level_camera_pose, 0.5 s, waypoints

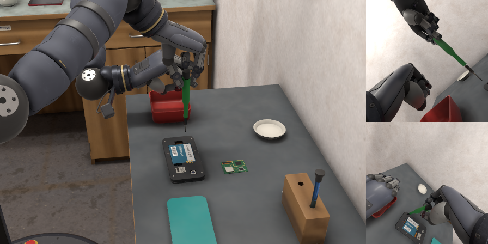R 4 455 829, 7 100 -5, 96 -5 28, 2, tips 16 34 124, 19 59 125, 6 45 63, -10 43 56, -22 42 50. L 16 527 945, 85 49 19, -51 86 6, 0, tips 21 -44 80, 18 -48 125, 6 -43 74, -10 -40 67, -22 -39 60. Base. Camera 1489, 0 56 83, 100 1 0
R501614457507600495596495528002t500500500i500500500m500500500r500500500l500500500 L504632486585549519449586506000t500500500i500500500m500500500r500500500l500500500 B500500500

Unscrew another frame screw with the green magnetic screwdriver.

R504616458501600491591496458000t504522491i501480491r500499500 Lt500500499
